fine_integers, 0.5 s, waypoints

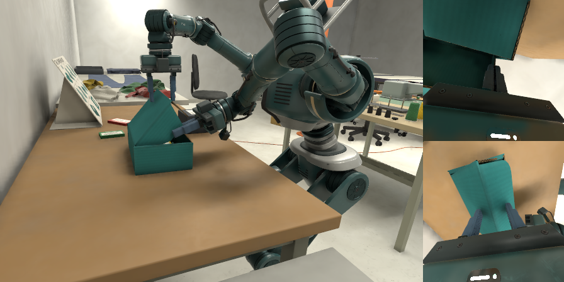R 501 -5 180, -3 1 -100, -100 -2 3, 52. L 483 123 109, 93 6 -36, -8 100 -4, 2. Base. Camera 619 817 319, -31 -90 -31, -95 31 4
50130,-484,18035,22330,-21847,-400,5182,48283,12338,10866,-1052,19332,146,225,0,0,0

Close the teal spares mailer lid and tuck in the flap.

50843,-477,17207,23692,-23114,2858,3479,48199,12303,10997,-1068,19311,125,0,4,-8,-1
